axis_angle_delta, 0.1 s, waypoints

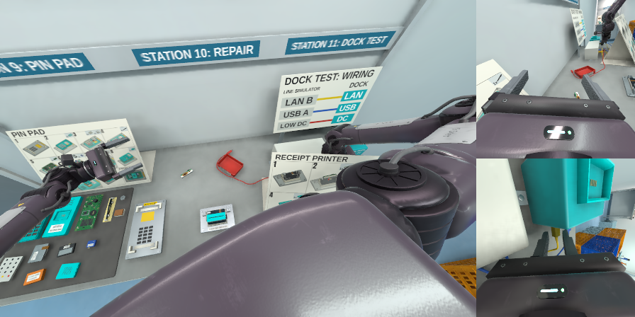R 215 -690 52, -13 -70 -70, -27 -66 71, 27. L 622 122 212, 9 -99 -7, -96 -7 -28, 110. Base. Camera 117 -39 692, 48 -29 -83, -51 -86 0

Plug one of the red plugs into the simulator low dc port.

right position: 0.8 4.7 6.3; rotation: 0.73 -0.27 -0.63 16.1; gripper: 3.1
left position: -0.1 0.1 0.0; rotation: -0.75 -0.66 -0.01 0.1
